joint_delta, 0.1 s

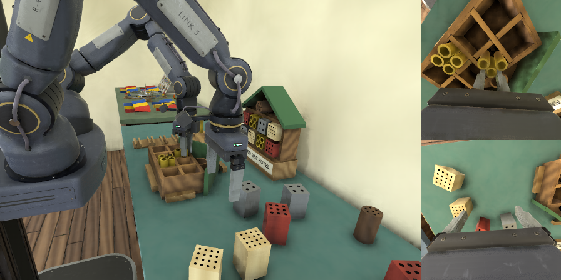R joints 5 25 -16 105 -17 46 -8, 423 -346 936, 0 0 -100, -1 100 0, 110. L joints -13 57 22 96 -49 51 21, 439 -14 867, 0 0 -100, 70 71 0, 23. Torso joints 542. Base. Camera 223 -758 1201, 36 87 -35, 93 -36 4

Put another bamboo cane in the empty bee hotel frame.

L500503499497500500499515 B500500500
